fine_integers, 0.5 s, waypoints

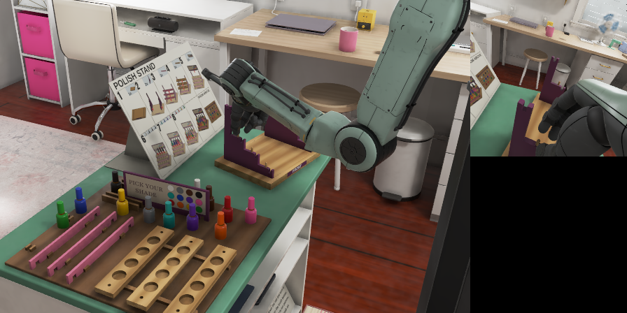R 367 -466 141, 21 -25 -94, -69 -72 4, 14, tips 19 40 148, 30 73 150, 8 73 149, -13 49 79. Base. Camera 480 900 803, -6 -87 -48, -100 6 2
36688,-46556,14101,27412,-10845,4388,1428,1911,3967,14808,3044,7316,14989,811,7294,14947,-1339,4859,7902,0,0,0

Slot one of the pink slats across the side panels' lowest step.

46291,-35968,14492,29739,-3167,3298,1384,1842,3895,14810,3044,7259,14988,858,7294,14947,-1338,4856,7980,-2,1,-5
